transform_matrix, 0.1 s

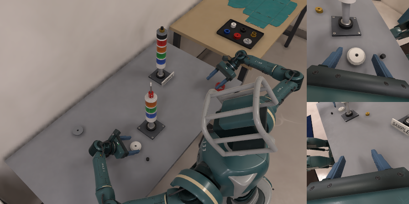R 351 -442 108, 29 77 -57, 94 -35 0, 71. L 458 119 42, -28 -77 -57, -94 34 0, 80. Base. Camera -38 552 1239, 39 -47 -79, -77 -64 0
right matrix: 0.196 0.937 0.290 0.351 0.531 -0.350 0.772 -0.442 0.824 0.003 -0.566 0.108; gripper: 0.071
left matrix: -0.191 -0.941 -0.280 0.458 -0.540 0.338 -0.771 0.119 0.820 0.004 -0.572 0.042; gripper: 0.080
base: 0.000 0.000 0.000

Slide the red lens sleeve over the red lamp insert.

right matrix: 0.252 0.899 0.358 0.332 0.514 -0.438 0.737 -0.489 0.820 -0.001 -0.573 0.082; gripper: 0.078
left matrix: -0.191 -0.941 -0.280 0.458 -0.540 0.339 -0.771 0.119 0.820 0.004 -0.573 0.042
